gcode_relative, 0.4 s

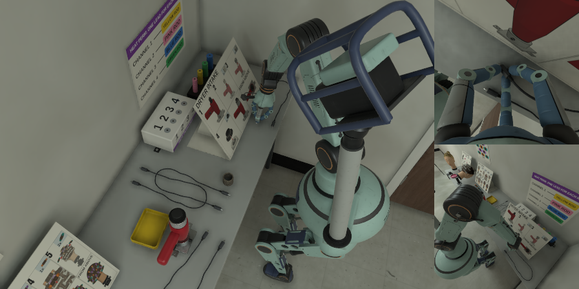R 300 -235 21, 6 16 -99, 5 -99 -15, 14, tips 0 -20 146, 12 6 146, -10 4 146. Base. Camera 53 814 1276, 23 -54 -81, -92 -39 0

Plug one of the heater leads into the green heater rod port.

G91 G1 X0.4 Y4.4 Z23.2 A0.0 B0.0 C0.0 S0.0
M100 (thumb) 0.0 -1.1 0.3
M100 (index) 0.4 1.0 0.6
M100 (middle) -0.7 1.2 1.0
